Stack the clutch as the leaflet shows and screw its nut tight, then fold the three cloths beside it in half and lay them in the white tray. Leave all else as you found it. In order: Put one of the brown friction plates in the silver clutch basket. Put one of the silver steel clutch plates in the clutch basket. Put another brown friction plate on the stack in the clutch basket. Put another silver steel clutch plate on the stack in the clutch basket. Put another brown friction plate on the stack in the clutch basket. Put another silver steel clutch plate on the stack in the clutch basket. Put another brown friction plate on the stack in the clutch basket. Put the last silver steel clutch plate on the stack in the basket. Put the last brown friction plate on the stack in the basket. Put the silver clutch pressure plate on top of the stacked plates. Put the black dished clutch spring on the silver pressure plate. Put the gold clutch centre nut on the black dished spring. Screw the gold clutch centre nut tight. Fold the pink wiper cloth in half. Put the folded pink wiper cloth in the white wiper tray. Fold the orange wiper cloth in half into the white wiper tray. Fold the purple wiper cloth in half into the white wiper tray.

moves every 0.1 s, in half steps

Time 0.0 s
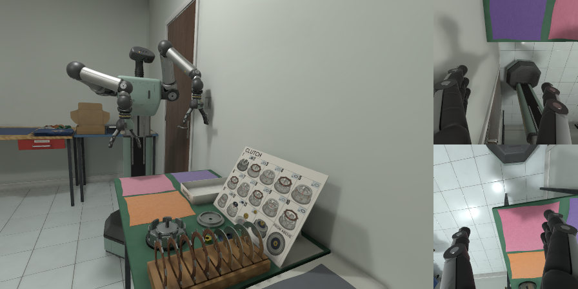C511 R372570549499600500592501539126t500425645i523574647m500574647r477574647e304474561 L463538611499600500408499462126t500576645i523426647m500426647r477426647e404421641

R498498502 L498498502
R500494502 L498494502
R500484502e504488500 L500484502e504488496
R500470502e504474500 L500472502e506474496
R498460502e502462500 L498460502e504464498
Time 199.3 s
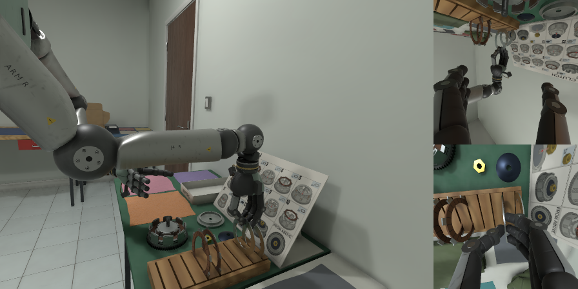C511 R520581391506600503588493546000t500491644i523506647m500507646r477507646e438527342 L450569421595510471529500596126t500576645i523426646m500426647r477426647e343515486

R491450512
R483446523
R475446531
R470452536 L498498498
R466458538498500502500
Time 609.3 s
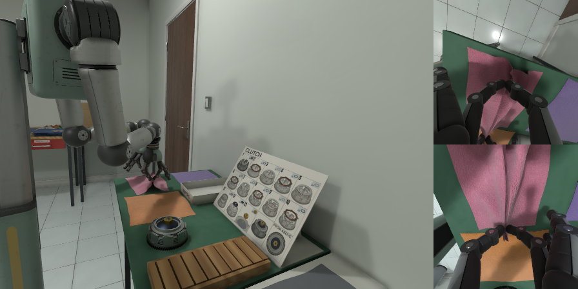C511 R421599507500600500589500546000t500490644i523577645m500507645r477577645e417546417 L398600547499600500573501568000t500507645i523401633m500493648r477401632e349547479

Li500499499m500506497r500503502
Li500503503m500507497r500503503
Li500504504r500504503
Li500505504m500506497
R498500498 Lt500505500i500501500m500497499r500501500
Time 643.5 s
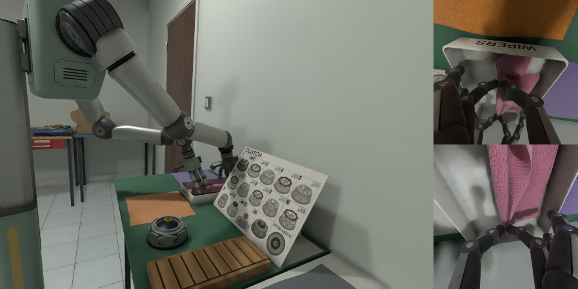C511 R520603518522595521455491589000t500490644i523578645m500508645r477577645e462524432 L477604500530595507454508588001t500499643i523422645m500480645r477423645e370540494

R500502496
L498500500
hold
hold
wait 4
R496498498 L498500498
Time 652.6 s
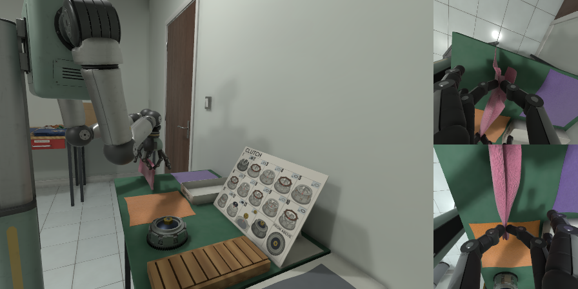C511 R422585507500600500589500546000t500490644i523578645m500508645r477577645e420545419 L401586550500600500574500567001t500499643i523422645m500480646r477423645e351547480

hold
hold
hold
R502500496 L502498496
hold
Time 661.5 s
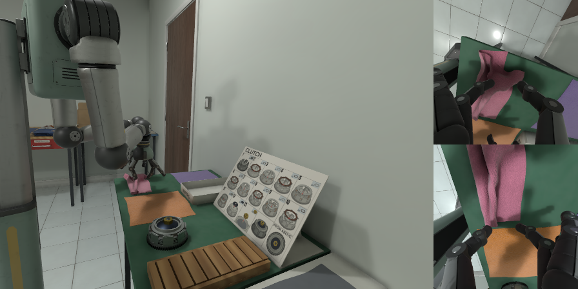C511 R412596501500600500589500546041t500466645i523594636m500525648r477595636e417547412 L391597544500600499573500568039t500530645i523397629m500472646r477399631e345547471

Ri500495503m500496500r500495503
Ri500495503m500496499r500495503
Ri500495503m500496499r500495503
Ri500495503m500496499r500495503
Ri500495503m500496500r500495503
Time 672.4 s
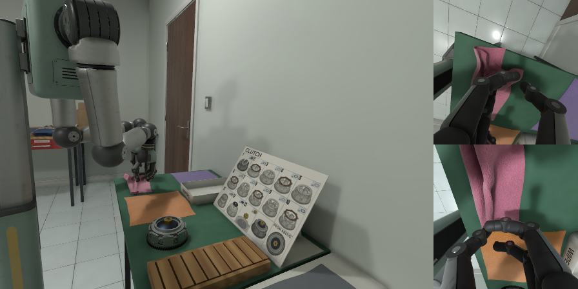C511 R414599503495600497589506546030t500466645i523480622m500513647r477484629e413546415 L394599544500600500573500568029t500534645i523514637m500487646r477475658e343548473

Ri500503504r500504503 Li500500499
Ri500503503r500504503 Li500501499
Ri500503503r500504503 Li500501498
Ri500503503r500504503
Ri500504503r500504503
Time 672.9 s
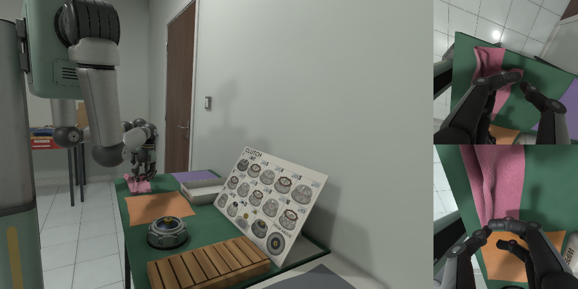C511 R414599503495600497589506546030t500466645i523484626m500513647r477490633e413546415 L394599544500600500573500568029t500534645i523515634m500487646r477475658e343548473

Ri500504503r500504503 Li500501498
Ri500504503r500504503
Ri500504503r500504503 Li500501498
Ri500504503r500504503 Li500501498
Ri500504503r500504503 Li500501498
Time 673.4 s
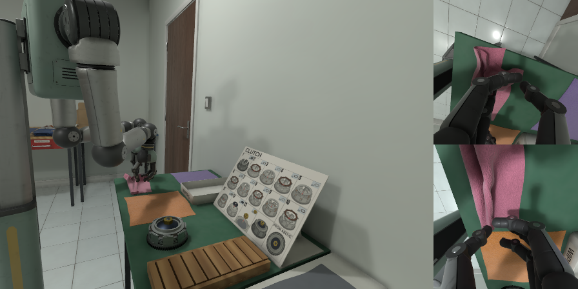C511 R414599503495600497589506546030t500466645i523490630m500513647r477495638e413546415 L394599544500600500573500568029t500534645i523516632m500487646r477475658e343548473

Ri500504503r500504503 Li500496503
Ri500504503r500505503 Li500496503
Ri500504503r500505503 Li500496503
Ri500504503r500505502 Li500496503
Ri500504503r500505502 Li500496503
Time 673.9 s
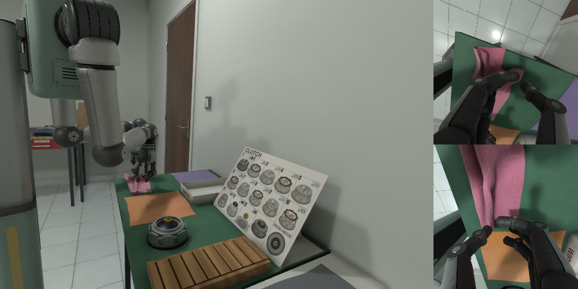C511 R414599503495600497589506546030t500466645i523495634m500513647r477502642e413546415 L394599544500600500573500568029t500534645i523512635m500487646r477475658e343548473

Ri500504503r500505502 Li500496503
Ri500504503r500505502 Li500496503
Ri500504503r500505502 Li500496503
Ri500504503r500505502 Li500496503
Ri500504502r500505502 Li500495503
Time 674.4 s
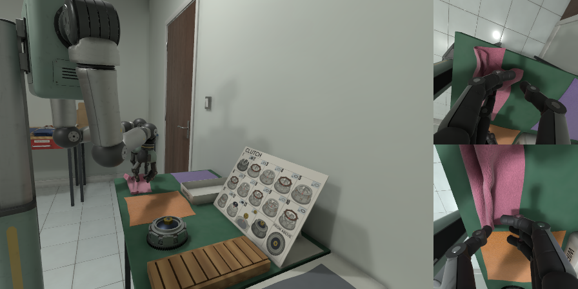C511 R414599503495600497589506546030t500466645i523501639m500513647r477508644e413546415 L394599544500600500573500568029t500534645i523506639m500487646r477475658e343548473

Ri500505502r500505502 Li500495503
Ri500505502r500505502 Li500495503
Ri500505502r500505502 Li500495503
Ri500505502r500505502 Lt500492500i500465511m500488500r500477499
Ri500505502r500505502 Lt500496500i500401491m500485500r500437483
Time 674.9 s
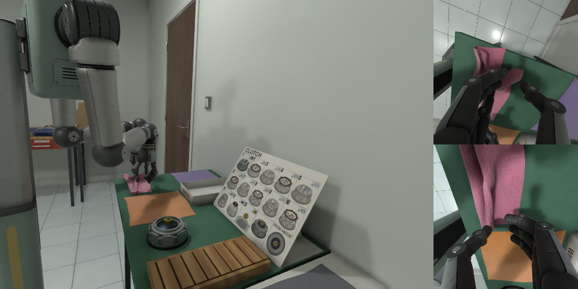C511 R414599503495600497589506546030t500466645i523508641m500513647r477515647e413546415 L394599544500600500573500568031t500532645i523486649m500483647r477467658e343548473

Ri500505502r500505501 Lt500499500i500407488m500483500r500426473
Ri500505502r500505501 Lt500506500m500485500
Ri500505502r500505501 Lt500510500m500487500
Ri500505502r500505501 Lt500512500i500491493m500487500
Ri500505502r500505501 Lt500513500i500493494m500487500r500493494
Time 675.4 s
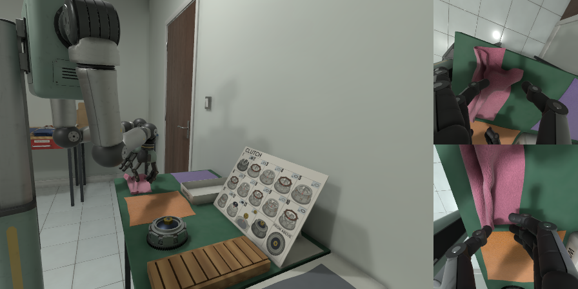C511 R414599503495600497589506546030t500466645i523515644m500513647r477522649e413546415 L394599544500600500573500568061t500540645i523402633m500461647r477401633e343548473

Ri500505502r500505501 Lt500513500m500488500r500496496
Ri500505502r500505501 Lt500513500m500488500r500496496
Ri500505501r500505501 Lt500513500m500488500
Ri500505501r500505501 Lt500512500i500499499m500488500
Ri500505501r500505501 Lt500512500m500488500
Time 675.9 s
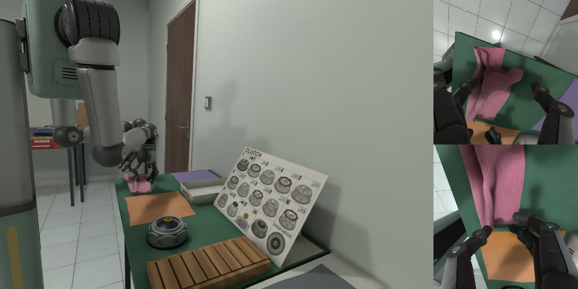C511 R414599503495600497589506546030t500466645i523522646m500513647r477529650e413546415 L394599544500600500573500568096t500557645i523398629m500443647r477401632e343548473

Ri500505501r500505501 Lt500513500m500488500
Rt500507500i500550500m500512500r500556490 Lt500512500m500488500
Rt500504500i500573487m500516500r500569480 Lt500513500m500491500
Rt500499500m500518500 Lt500507501m500492500
Rt500494500m500515500
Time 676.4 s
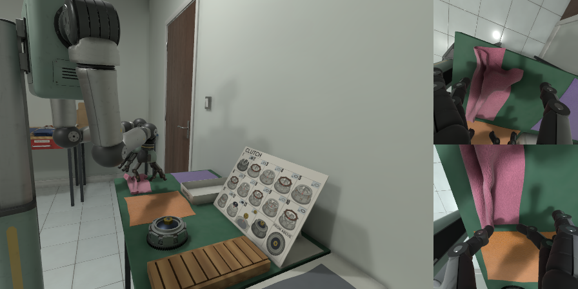C511 R414599503495600497589506546043t500468645i523590639m500529647r477595635e413546415 L394599544500600500573500568126t500573646i523398629m500427647r477401632e343548473

Rt500490500i500513491m500513500r500511491 Lt500503499
Rt500488500i500510493m500512500r500505496
Rt500487500m500512500
Rt500487500m500512500
Rt500487500m500512500
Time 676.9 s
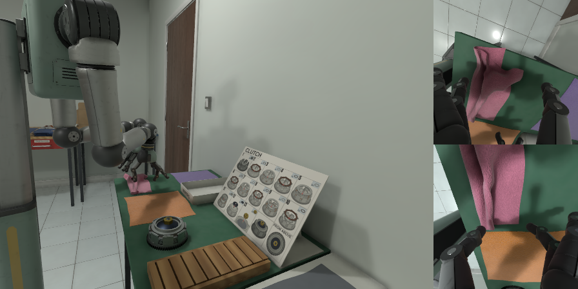C511 R414599503495600497589506546076t500453645i523602630m500546647r477603629e413546415 L394599544500600500573500568126t500575645i523398629m500426647r477401632e343548473

Rt500487500m500512500
Rt500488500m500512500
Rt500488500m500512500
Rt500489500m500512500
Rt500487499m500512499
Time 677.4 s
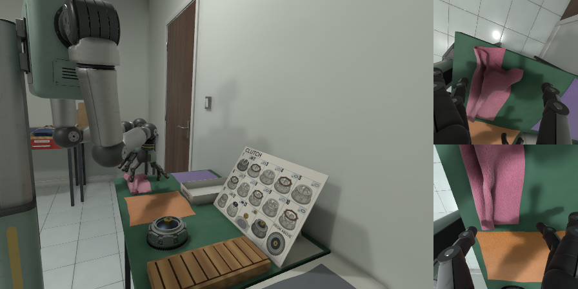C511 R414599503495600497589506546111t500436646i523602629m500565647r477603629e413546415 L394599544500600500573500568126t500575645i523398629m500426647r477401632e343548473

Rt500489500m500509500
Rm500507499
Rt500497501m500504500
Rt500499500
Rt500497499
Rt500500499m500497500 Lt500498500m500502500r500497497
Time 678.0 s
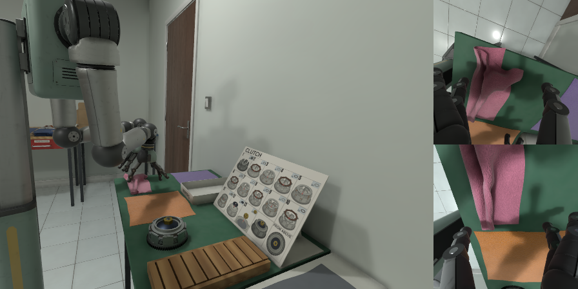C511 R414599503495600497589506546126t500426646i523602629m500574646r477602629e413546415 L394599544500600500573500568126t500575645i523398629m500426647r477401632e343548473

Rt500503499m500494500 Lt500494500m500506500
Rt500508500m500491500 L500500498t500491500m500509499
Rt500510500m500490500 Lt500490500m500510499
Rt500510500m500489500 L500500498t500490499m500510499
Rt500509500m500489500 L500500498t500491500m500510500
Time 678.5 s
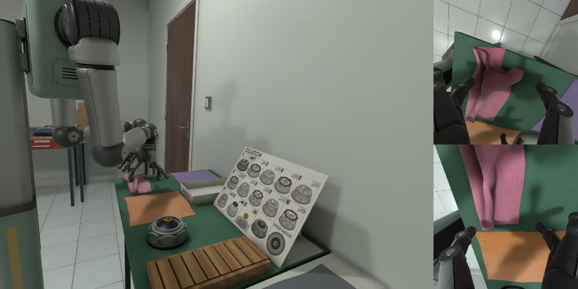C511 R414599503495600497589506546105t500437645i523602629m500560647r477602629e413546415 L394600544500600500573500568105t500563645i523398629m500440647r477401633e343548473

Rm500489500 L500502498t500493500m500511500
Rt500506500m500489500 Lt500494500m500511500
Rt500506499m500489500 Lt500494500m500512500
Rt500507499m500488500 Lt500493500m500512500
Rt500508499m500488500 Lt500492500m500512500
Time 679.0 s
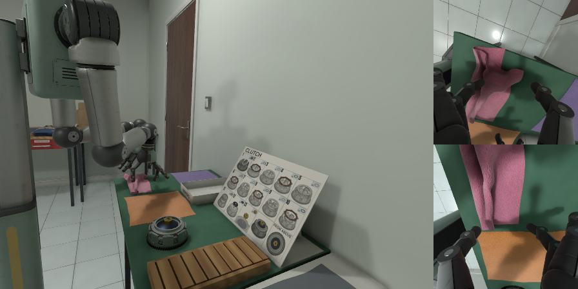C511 R414599503495600497589506546079t500446645i523602629m500543647r477602629e413546415 L394600544500600500573500568080t500554645i523398629m500456647r477401633e343548473

Rt500508500m500488500 Lt500492500m500512500
Rt500509500m500488500 Lt500491500m500512500
Rt500509500m500494500 Lt500491500m500511500
Rt500501500m500497500 Lt500491500m500505500
Rt500508500m500498501 Lt500491500m500504500
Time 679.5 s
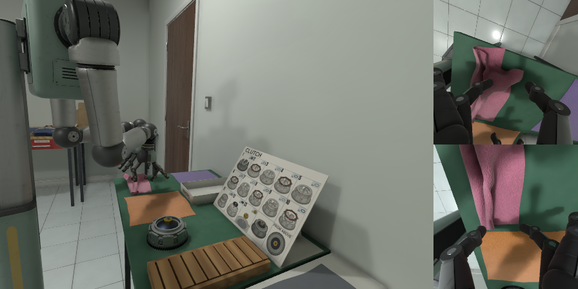C511 R414599503495600497589506546059t500455645i523602629m500532647r477602629e413546415 L394600544500600500573500568055t500543645i523398629m500470647r477401633e343548473

Rt500508500 Lt500491500
Rm500498501 Lt500490500
Rt500507500m500498501 Lt500499499m500503499
Rt500506500m500497500 Lt500496499i500503502m500508498r500498498
Rt500505500m500497500 Li500499500m500500501r500496496
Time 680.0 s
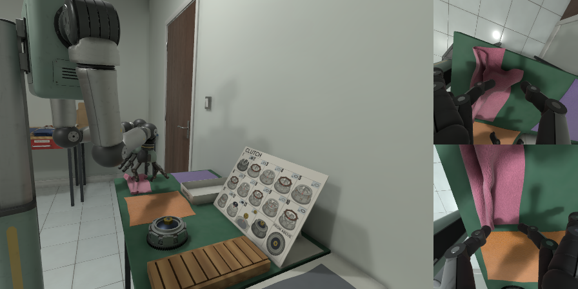C511 R414599503495600497589506546047t500465645i523602629m500529648r477602629e413546415 L394600544500600500573500568042t500535645i523399630m500476646r477402633e343548473

Rm500496500 Lt500495500m500498501r500496496
Lt500495500
Rm500497500 Lt500498500i500500501m500502499r500496496
Rm500496500 Lt500498500i500500501m500499500r500498498
Rm500496500
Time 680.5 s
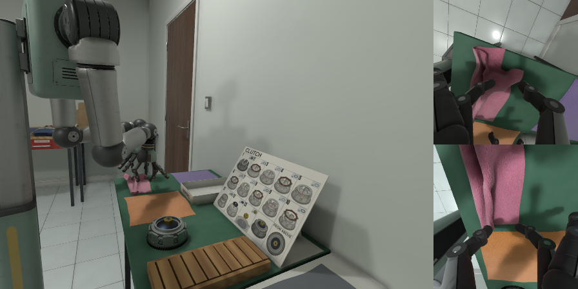C511 R414599503495600497589506546040t500467645i523602629m500524648r477602629e413546415 L394600544500600500573500568040t500531645i523398629m500474646r477403634e343548473

Rm500496500 Lr500495496
Rm500496500 Lt500502500m500502500
Rm500496500 Lm500502501
Rm500496499
Rm500495499 Lm500502501
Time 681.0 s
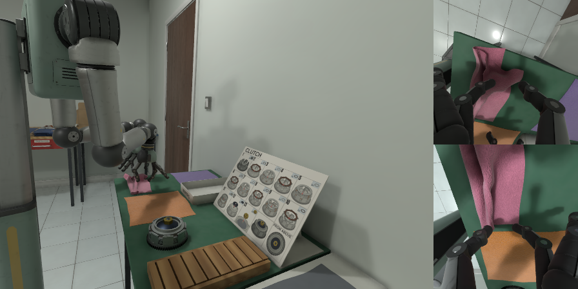C511 R414599503495600497589506546034t500467645i523602629m500518648r477602629e413546415 L394600544500600500573500568040t500532645i523398629m500474648r477399630e343548473

hold
Rm500496499 Lm500503500
Rm500497500 Lm500503500
Rm500497500 Lm500503500
Lm500503500
Lm500503500
Lm500504500
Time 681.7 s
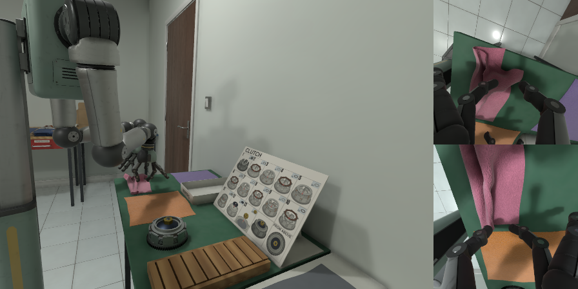C511 R414599503495600497589506546028t500467645i523602629m500513647r477602629e413546415 L394600544500600500573500568035t500532645i523398629m500479648r477398630e343548473

hold
Lm500504499
Lm500504499
Lm500504499
hold
Lm500503500
hold
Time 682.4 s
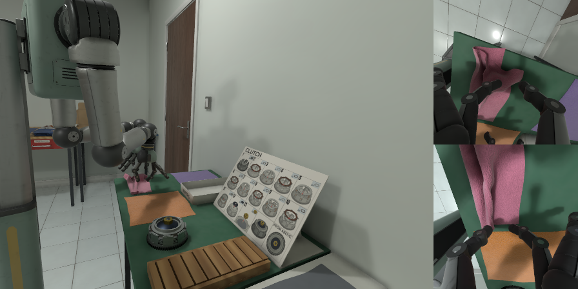C511 R414599503495600497589506546028t500467645i523602629m500513647r477602629e413546415 L394600544500600500573500568028t500532645i523398629m500486647r477398630e343548473

hold
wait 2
R502498496 L504498496500502500500 B500500501
R506498494500502500500 L510498496 B500500505
R510498492500504500500 L516498493500504500500 B500500509
R513500487500506500500 L520498491500506500500 B500500513
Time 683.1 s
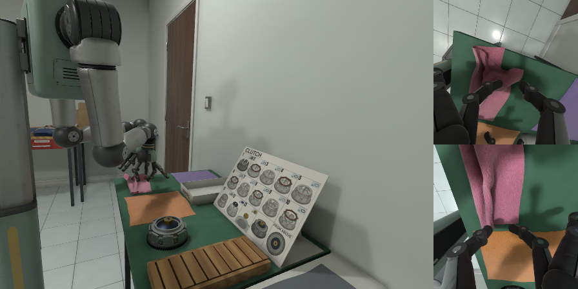C511 R414599503494600497589506546028t500467645i523602629m500513647r477602629e414546415 L394600543500600500574500567027t500532645i523398629m500487647r477398630e342548474

R517500485500506500500 L526498491500506500500 B500500516
R519498483502508500500 L530498491502508498500 B500500519
R521498483502508500500 L531498488502508498500 B500500520
R521498483500508500500 L531498486500508500500 B500500520
R519500483498508500500 L531498488500508500500 B500500520
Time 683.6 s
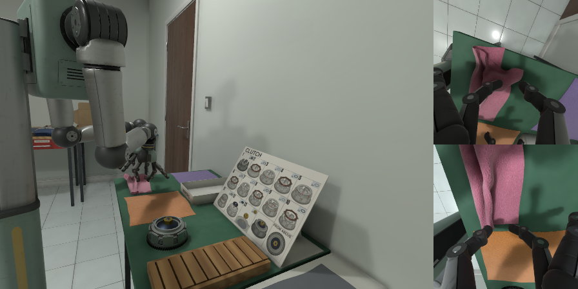C511 R414599503494600497589506546028t500467645i523602629m500513647r477602629e416547415 L394600543500600500574500567027t500532645i523398629m500487647r477398630e341548475

R517500485500508500500 L530498491500508500500 B500500518
R515498487500506500500 L524498491500506500500 B500500515
R513498489500504500500 L518498491500504500500 B500500512
R508498492 L512498493 B500500508
hold
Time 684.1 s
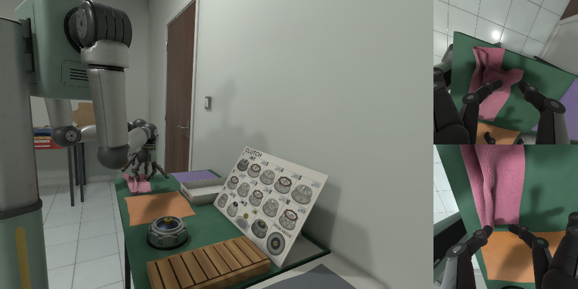C511 R414599503494600497588507546028t500467645i523602629m500513647r477602629e417547415 L394600544500600500574500568027t500532645i523398629m500487647r477398630e339548476

L502498498
R500500498
L500498498
hold
R500498498
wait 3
R502498496 L504498498 B500500502
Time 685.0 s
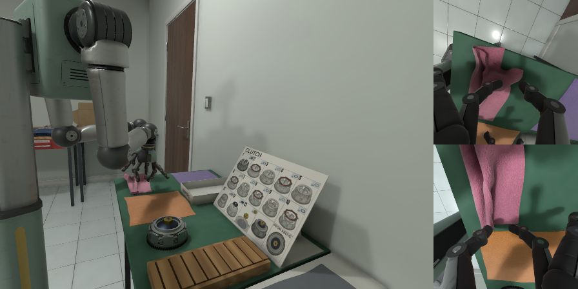C511 R414599503494600497588507546028t500467645i523602629m500513647r477602629e417547415 L394600543500600500573500568027t500532645i523398629m500487647r477398630e340548476

R506498494500502500500 L510498496500502500500 B500500505
R510500492500504500500 L516498493500504500500 B500500509
R513500487500506500500 L522498491500506500500 B500500513
R517498485500508500500 L526498491500508500500 B500500517
R519498485500508500500 L527498489500508500500 B500500519
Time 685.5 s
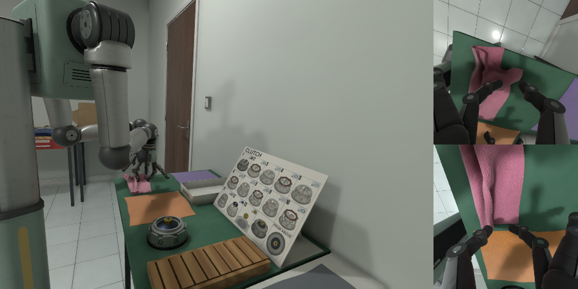C511 R414599503494600497589507546028t500467645i523602629m500513647r477602629e418548415 L394600544500600500574500568027t500532645i523398629m500487647r477398630e339547477

R519498483500508500500 L531498488500508500500 B500500520
R519498483500508500500 L531498488502508500500 B500500520
R519500483500508500500 L529498489502508500500 B500500519
R517500485500506500500 L527500489500506500500 B500500518
R515498487500506500500 L524498491500506498500 B500500516
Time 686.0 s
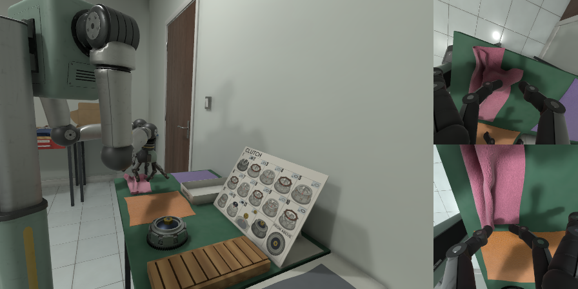C511 R414599503494600497588507546028t500467645i523602629m500513647r477602629e420548415 L394600543500600501573500568027t500532645i523398629m500487647r477398630e337547478

R511498489 L518498493 B500500512
R508500492500502498500 L512498495500502500500 B500500508
L506498498500502500500
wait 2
R500498498
hold
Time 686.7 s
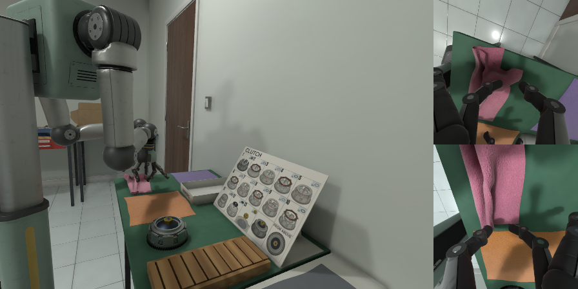C511 R414599503494600497588506547028t500467645i523602629m500513647r477602629e421548416 L394600544500600501573499568027t500532645i523398629m500487647r477398630e337547478

hold
R502502500500500502500 L500504496496500504500
R504508504 L500510496492500508500
R506512506498500504500 L500514496491500510500
R508516506498500504500 L500516494489500511500
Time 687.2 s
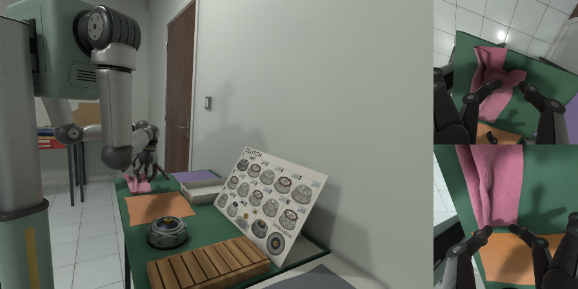C511 R415602504492600496588509546028t500467645i523602629m500513647r477602629e419548417 L394603543494600495573508568027t500532645i523398629m500487647r477398630e340546481

R504518504498500504500 L498518494492500508500
R502520500 L498518496496500506500
R500518500 L498518496
R500520498 L500518498
R500520498 L500520498
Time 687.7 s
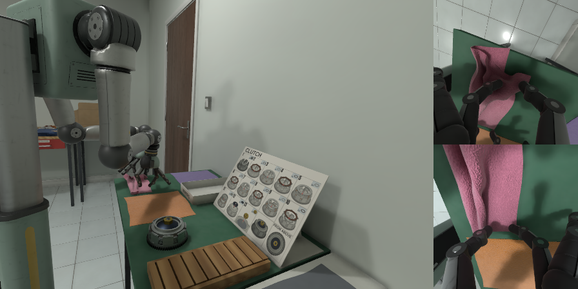C511 R416607505491599495588511546028t500467645i523602629m500513647r477602629e417548418 L394608542490599491573513567027t500532645i523398629m500487647r477398630e340546484

R498520498 L498518498
R498514498 L498514500
R500508498 L500508500
hold
R500500498
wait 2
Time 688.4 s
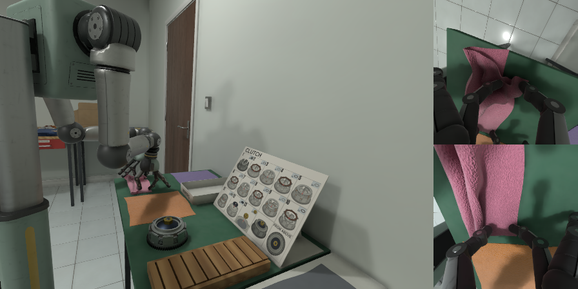C511 R416610505491599495588510546028t500467645i523602629m500513647r477602629e416548418 L393611542490599491573513567027t500532645i523398629m500487647r477398630e339546485

L500500498
R500500498
R500502498 L500502498
hold
R498502498 L498502496
R498504498
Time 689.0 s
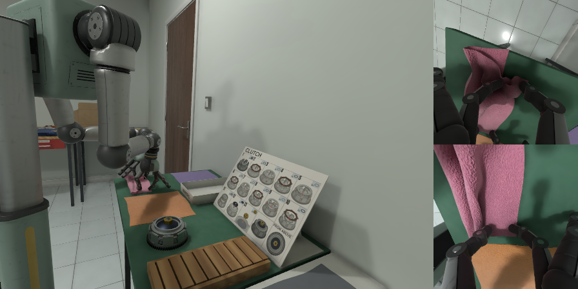C511 R416611505491599495588510546028t500467645i523602629m500512647r477602629e416548418 L394611542491599492573513567028t500533645i523398629m500487647r477398630e338546486

R498504498
Rm500501500 L498502498t500500501
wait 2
R500502498 Lt500501501
L500502500
R502502500 L500502502
R506502502 L502502504t500503500
R508502502 L502502504t500504500
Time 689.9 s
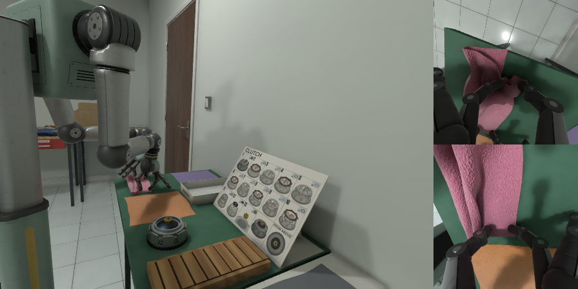C511 R417611505491599495588510546026t500467645i523602629m500510645r477602629e416548419 L394611543491599492573512567026t500531645i523398629m500487647r477398630e339545486

R508502504 L504502506
R508502504 L504502508t500505500
R510502504 L504502508t500506500
R510502504 L506502508t500507500
R510502506 L506502508t500508501
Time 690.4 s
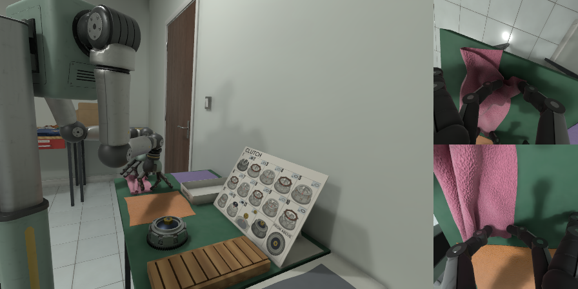C511 R419612506491599495588511546024t500467645i523602629m500509645r477602629e416548420 L395612545491599492573513567026t500531644i523398629m500487647r477398630e340545489

R510502506m500504502 L506502508
R512502505 L504502508
R512502503m500505502 L504502508t500504502
R512502503m500505502 L506502510t500503502
R512502505 L506502510t500502502
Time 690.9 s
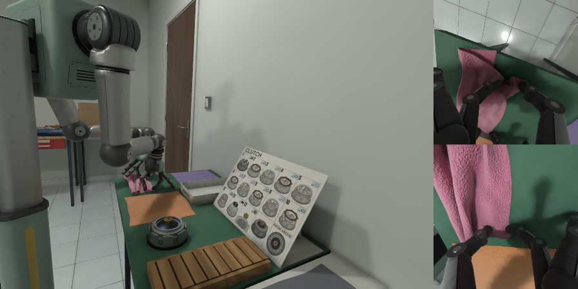C511 R422612508491599495588511546022t500467645i523602629m500507644r477602629e416548422 L397612547491599492573512567026t500531644i523398629m500487647r477398630e341544491

R512502505m500505502 L506504510
R510504504 L504504508t500506502
R510504504m500505502 L504502508t500509502
R512502505m500505502 L504502510
R512502505 L506502510
